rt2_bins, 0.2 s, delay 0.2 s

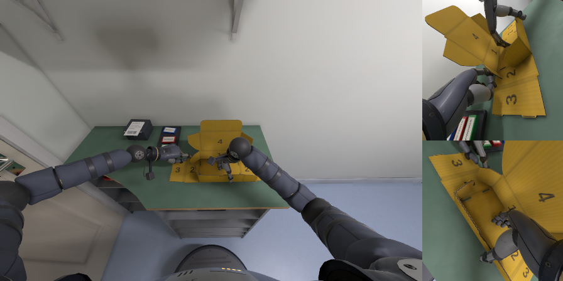R 457 -82 882, -29 -12 -95, 88 36 -32, 83, tips 15 -3 124, 21 95 125, 4 96 125, -13 96 122, -27 97 106. L 541 137 874, 26 -17 -95, -34 90 -26, 0, tips 33 -78 95, 28 -109 121, 6 -40 64, -10 -38 59, -22 -37 54. Base. Head -2 47. Camera 125 -2 1463, 68 -3 -73, -4 -100 0

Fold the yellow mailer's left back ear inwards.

0 128 128 128 128 128 128 18 128 128 128 128 128 128 128 129 128 128 128 128 128 128 128 120 110 125 128 128 141 255 128 128 128 128 128 128 128 128 128 128 128 128 128 128 128 128 128 128 128 128
